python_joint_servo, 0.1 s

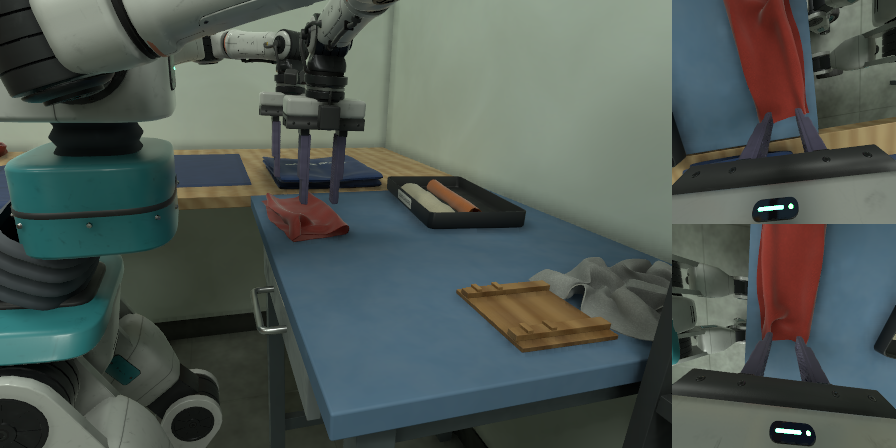R joints 108 15 -102 105 -73 76 -1, 371 6 893, -3 6 -100, 100 -5 -3, 43. L joints 108 60 -103 123 -78 86 -32, 367 232 892, -4 -5 -100, -100 6 3, 42. Torso joints 289. Base. Camera 163 -715 1087, 30 90 -31, 95 -31 3
right.servo_j([1.892, 0.260, -1.787, 1.828, -1.266, 1.319, -0.017])
right.gripper.move(0.043)
left.servo_j([1.883, 1.046, -1.801, 2.139, -1.361, 1.493, -0.566])
left.gripper.move(0.042)
torso.move(0.289)
base.move(0.000, 0.000, 0.000)

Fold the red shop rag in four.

right.servo_j([1.873, 0.246, -1.806, 1.761, -1.296, 1.314, -0.067])
right.gripper.move(0.040)
left.servo_j([1.869, 1.028, -1.826, 2.067, -1.396, 1.459, -0.624])
torso.move(0.287)
